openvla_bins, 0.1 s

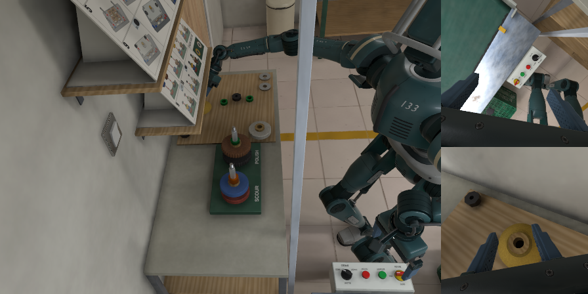R -98 -226 1608, -49 81 31, -56 -57 60, 55. L 423 264 908, 12 67 74, -31 -68 66, 110. Base. Camera 1906, -12 -67 -74

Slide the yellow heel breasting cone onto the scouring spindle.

129 134 135 128 128 128 127 128 128 128 128 128 128 255 128 128 128
